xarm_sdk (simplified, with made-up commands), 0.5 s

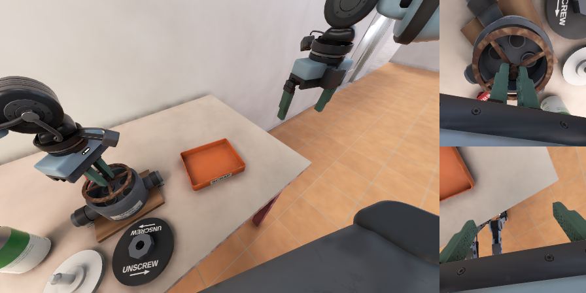R 468 -337 250, 0 0 -100, 0 -100 0, 110. L 497 192 137, 0 0 -100, -89 45 0, 13. Base. Camera 212 -25 463, 66 -22 -72, -31 -95 0
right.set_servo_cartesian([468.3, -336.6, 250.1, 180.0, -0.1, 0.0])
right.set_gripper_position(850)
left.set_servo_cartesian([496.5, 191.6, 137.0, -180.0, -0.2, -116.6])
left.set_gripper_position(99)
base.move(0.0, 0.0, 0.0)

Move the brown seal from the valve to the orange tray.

right.set_servo_cartesian([468.6, -336.5, 249.9, 180.0, 0.0, 0.0])
left.set_servo_cartesian([509.1, 119.9, 168.4, -180.2, -0.1, -116.6])
left.set_gripper_position(2)
